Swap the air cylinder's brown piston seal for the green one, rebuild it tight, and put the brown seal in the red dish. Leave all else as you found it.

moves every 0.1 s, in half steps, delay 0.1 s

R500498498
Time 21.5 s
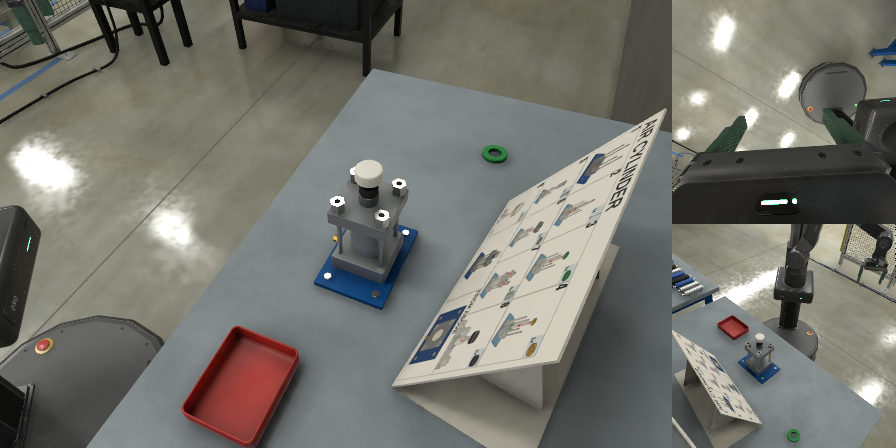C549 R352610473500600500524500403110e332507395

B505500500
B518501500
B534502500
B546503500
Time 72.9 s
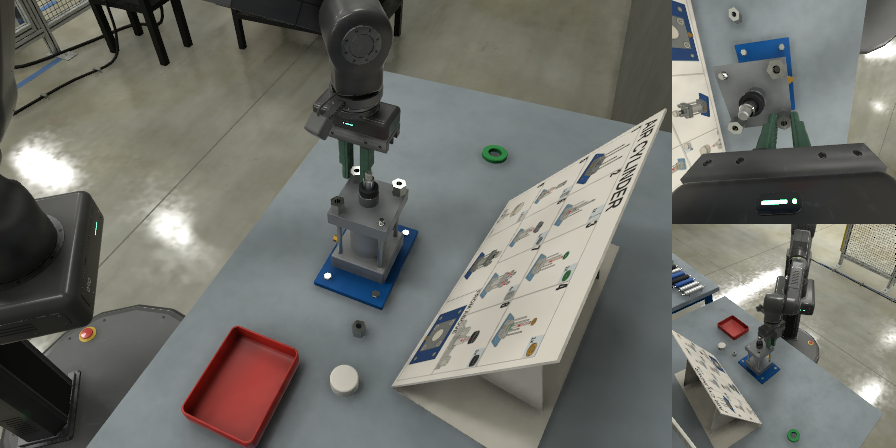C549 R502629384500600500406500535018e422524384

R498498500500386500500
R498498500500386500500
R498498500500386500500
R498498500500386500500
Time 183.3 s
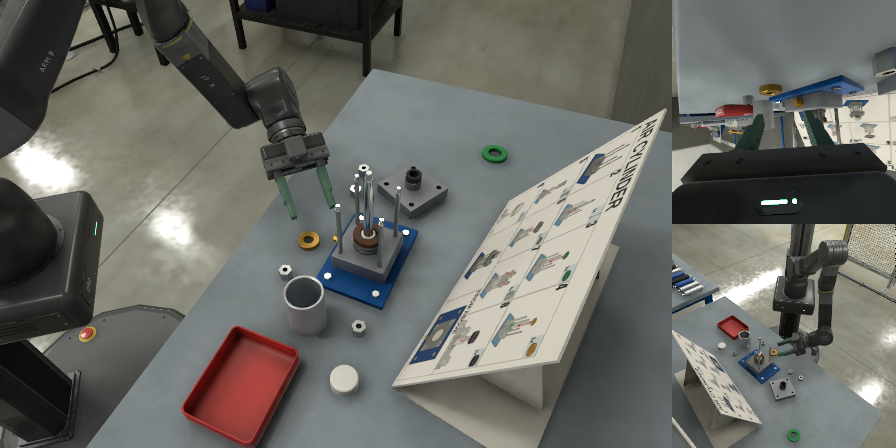C549 R485652389531546417594500535057e429545420

R554486496
R558494468
R555498450
R543498447
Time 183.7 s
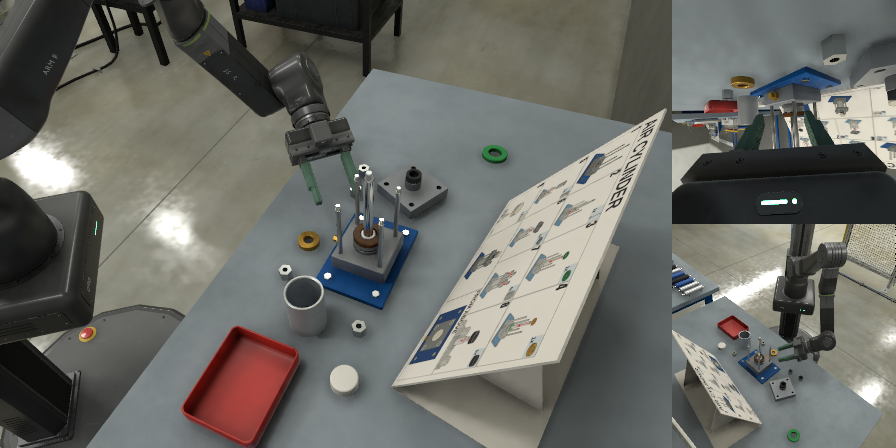C549 R496649390531546417594500534057e432547418

R531498450
R523498452
R519498451
R517498455
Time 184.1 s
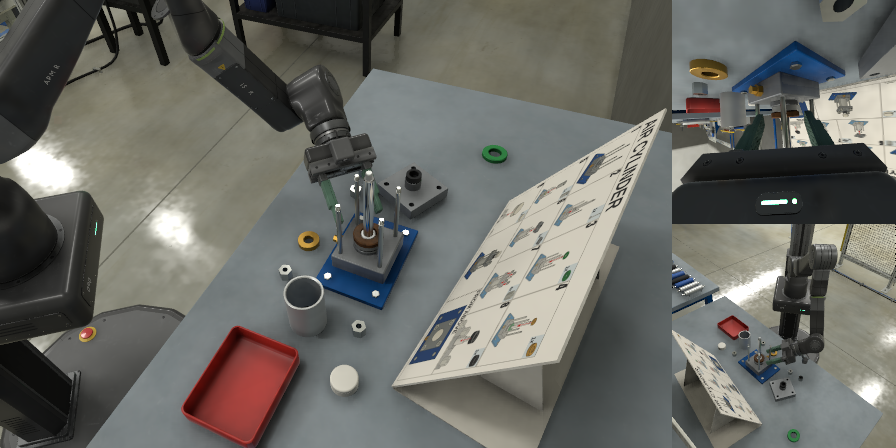C549 R504649379531546417594500534057e437548410

R513498461
R506498478
hold
R498498500
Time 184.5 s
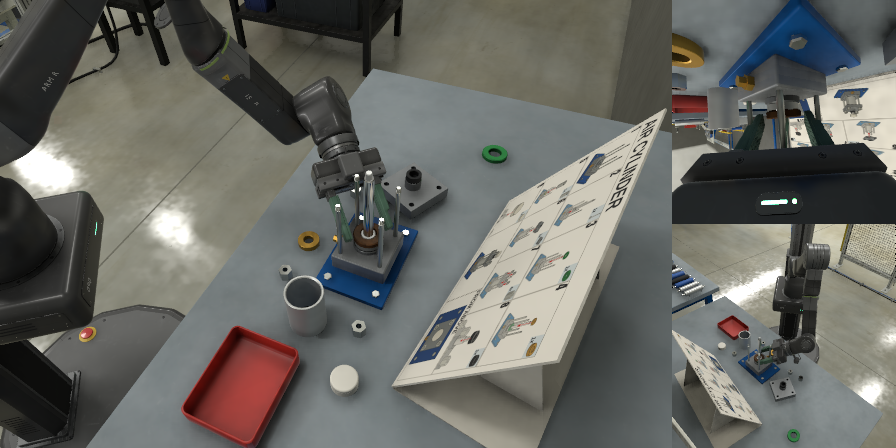C549 R507649371531546417594500535057e439547405

R498500500498500500480
hold
hold
hold
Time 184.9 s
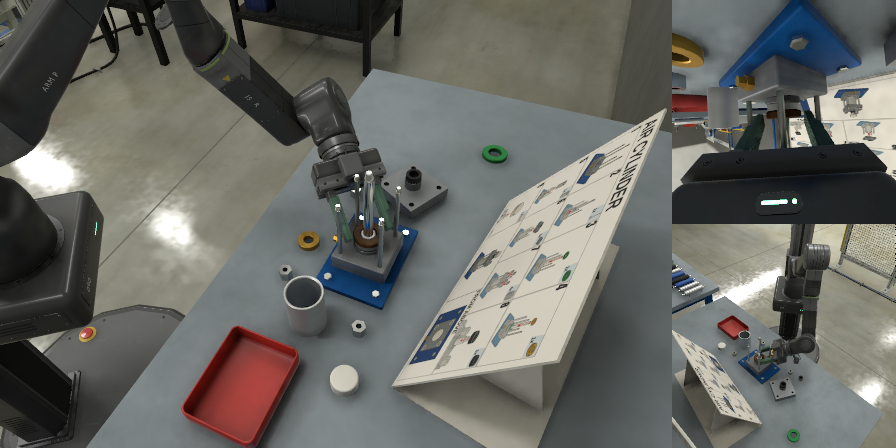C549 R507649371531545416594500535057e439548405

hold
hold
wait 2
R498476498
R498452498
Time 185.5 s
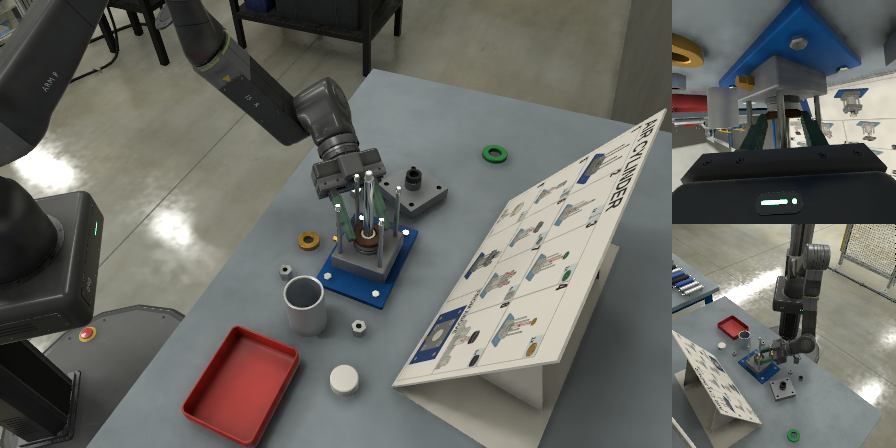C549 R507648371531545416594501535048e439548405

R498438498
R498432500
R498430500
R498430500
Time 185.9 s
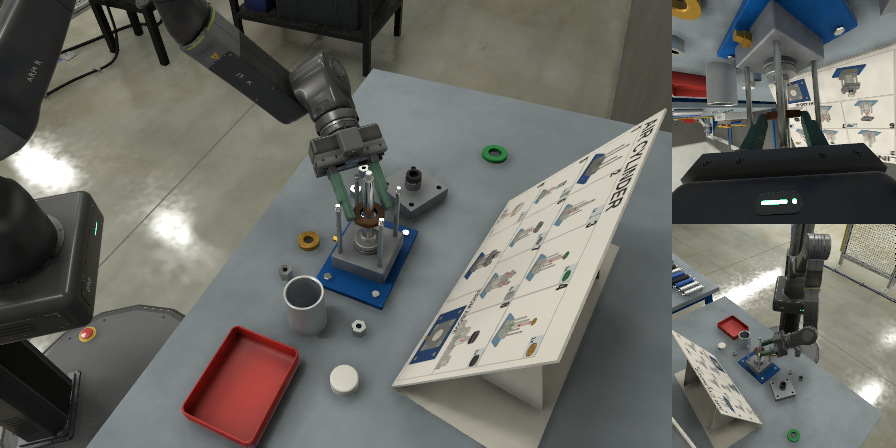C549 R507634371531545416594500535048e434540403

R500430498
R500428498
R498428500
R496430500
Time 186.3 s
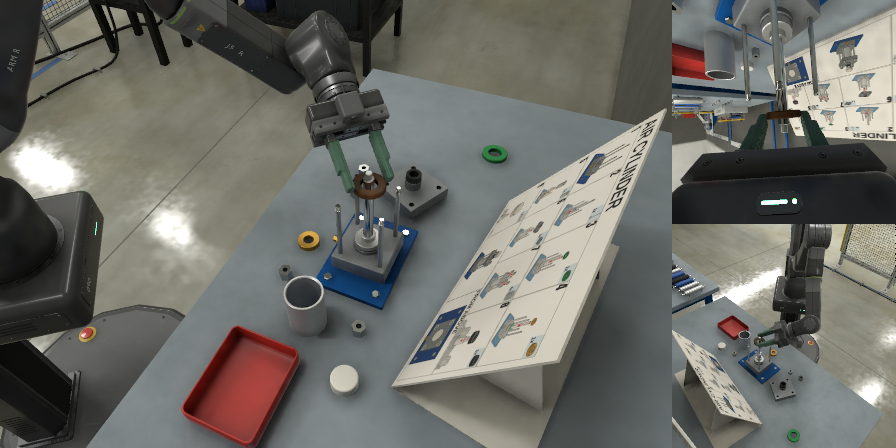C549 R507619371531545416594500535048e426532400

R493438492
R489450485502500500500
R478480471504500500500
R465510456504500502500
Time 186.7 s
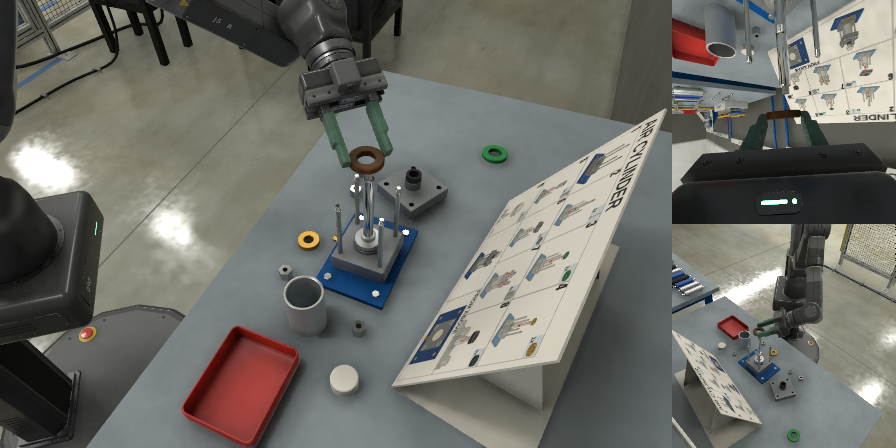C549 R506607369531546417594500535048e419525397

R454536441506500504500
R447550433508500503500
R443556430508500503500
R443556430508500503500
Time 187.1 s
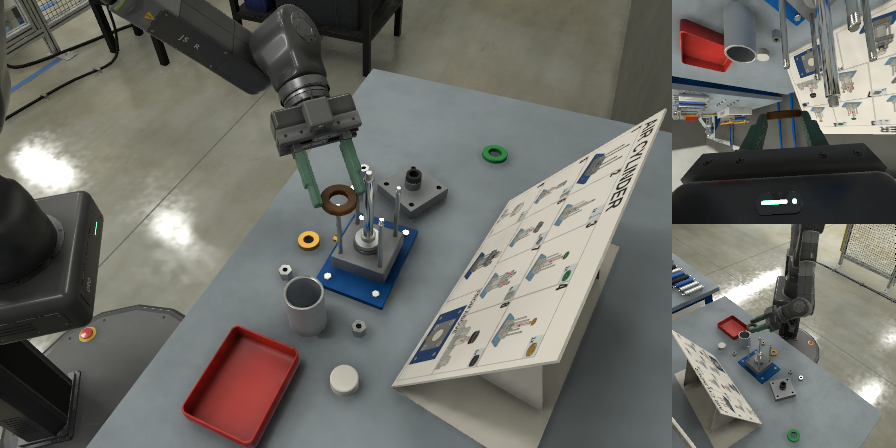C549 R495616356530551419594500535048e416521391

R441556430508500503500
R441556428508500503500
R443556428510500501500
R443556430510500503500
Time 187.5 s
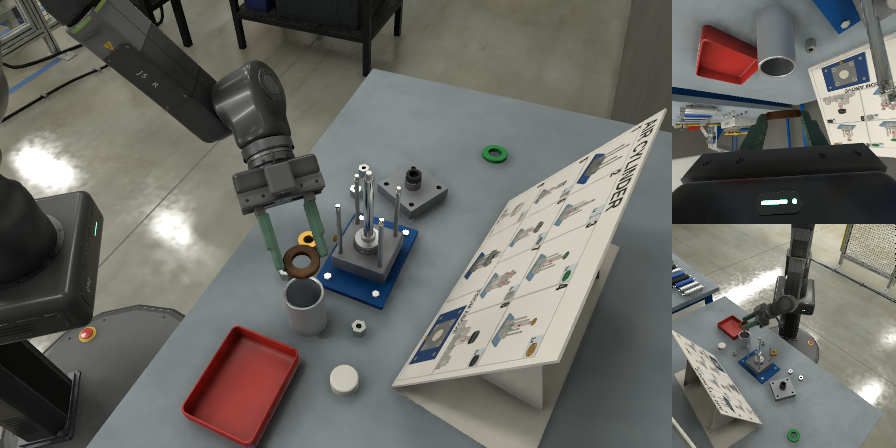C549 R483629340529556423594500535048e416520382

R443556432508500503500
R443556430508500503500
R443556432508500503500
R448550437508500501500
